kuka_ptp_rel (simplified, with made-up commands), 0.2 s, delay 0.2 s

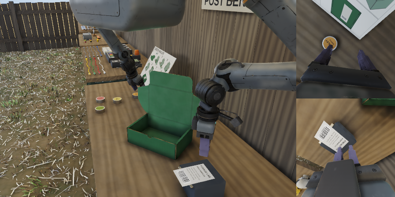R joints 32 42 -88 120 -74 -55 39, 181 -159 143, 0 -1 -100, 87 50 -1, 22. L joints 43 63 -99 67 -8 -7 -80, 450 556 76, 45 6 -89, 11 -99 -1, 80. Torso joints 658. Base. Camera -356 -536 611, 57 72 -40, 78 -63 -2

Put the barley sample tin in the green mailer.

R: PTP_REL {A1 -0.02, A2 0.07, A3 -0.02, A4 0.03, A5 0.04, A6 -0.01, A7 -0.04}
L: PTP_REL {A1 -0.77, A2 -1.34, A3 0.40, A4 -5.06, A5 1.23, A6 3.61, A7 0.05}
